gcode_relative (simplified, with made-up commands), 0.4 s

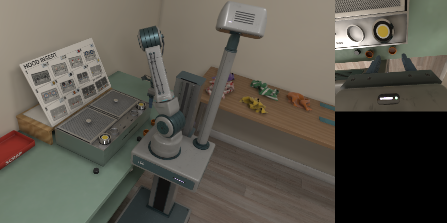R -252 -223 994, 0 -1 -100, -100 0 0, 60. Base. Camera 967 265 1834, -79 -25 -56, -40 90 16

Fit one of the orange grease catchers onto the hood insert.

G91 G1 X-4.9 Y22.1 Z-65.2
